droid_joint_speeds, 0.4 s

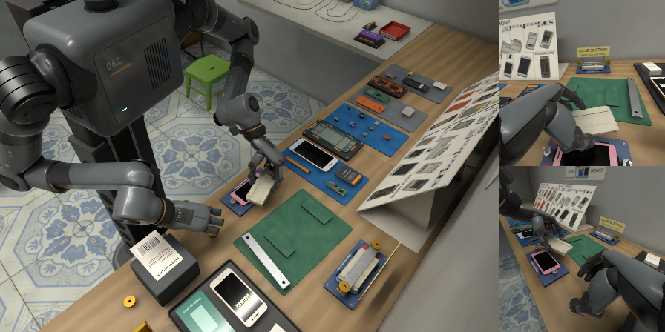R joints -32 14 -23 142 29 -69 8, 332 -79 81, -16 48 -86, 94 33 0, 43, tips 17 17 123, 26 77 124, 6 77 124, -15 77 121. L joints 2 61 -56 136 -6 -56 107, 409 99 76, 8 -47 -88, -96 -26 5, 30, tips 16 -15 123, 26 -76 125, 6 -45 63, -14 -43 56. Torso joints 750. Base. Camera 682 -429 819, -35 57 -75, 84 54 2

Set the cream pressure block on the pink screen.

[0.00, 0.00, 0.00, 0.00, 0.00, 0.00, 0.00, 0.55, 0.000, 0.000, 0.000, 0.000, 0.000, 0.000, 0.000, 0.000, 0.000, 0.000, 0.000, 0.000, -0.10, 0.41, -0.07, -0.01, 0.11, 0.74, -0.37, 0.85, 0.000, 0.000, 0.000, 0.000, 0.000, 0.000, 0.000, 0.000, 0.000, 0.000, 0.000, 0.000, -0.001, 0.000, 0.000, 0.000]
